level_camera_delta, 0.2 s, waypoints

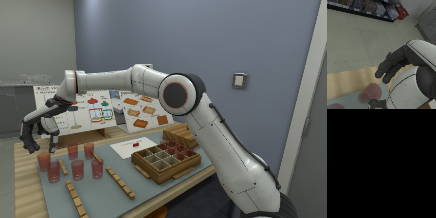R -447 322 599, 0 100 -1, -100 0 7, 49, tips 21 31 177, 34 102 178, 9 101 178, -14 57 94, -30 56 85. Base. Camera 1278, 1 23 97, 100 -6 0

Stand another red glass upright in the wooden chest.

R500501501500500500501t500500500l500500499 B500500500
